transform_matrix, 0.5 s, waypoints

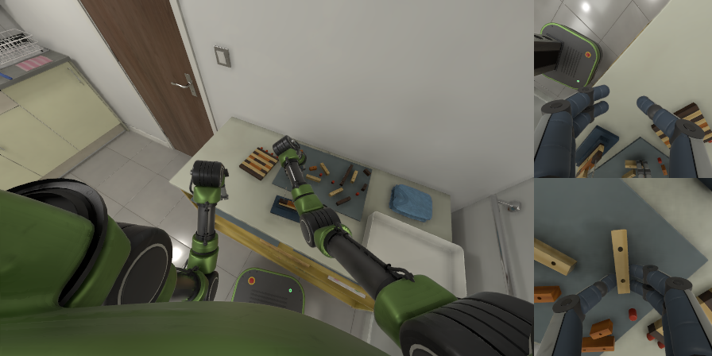R 640 -12 35, 0 0 -100, -45 89 0, 12, tips 0 -15 145, 12 14 147, -12 14 147. L 414 268 155, 0 0 -100, 92 39 0, 35, tips 0 27 146, 12 -25 147, -12 -26 147. Base. Camera 103 16 800, 53 11 -84, 21 -98 0
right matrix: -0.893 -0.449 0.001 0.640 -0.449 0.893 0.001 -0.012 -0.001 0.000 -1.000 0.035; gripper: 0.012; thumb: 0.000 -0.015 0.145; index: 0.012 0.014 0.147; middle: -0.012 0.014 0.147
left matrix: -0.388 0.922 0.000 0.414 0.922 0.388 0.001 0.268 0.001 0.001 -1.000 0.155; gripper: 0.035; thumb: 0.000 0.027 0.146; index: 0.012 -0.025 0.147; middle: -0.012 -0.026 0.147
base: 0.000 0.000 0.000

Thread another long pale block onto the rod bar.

right matrix: -0.732 -0.682 0.003 0.592 -0.682 0.732 0.003 -0.004 -0.004 0.000 -1.000 0.138; gripper: 0.000; thumb: 0.000 -0.010 0.144; index: 0.012 0.011 0.145; middle: -0.012 0.010 0.145
left matrix: -0.386 0.923 0.004 0.414 0.923 0.386 0.000 0.268 -0.002 0.004 -1.000 0.156
base: 0.000 0.000 -0.001
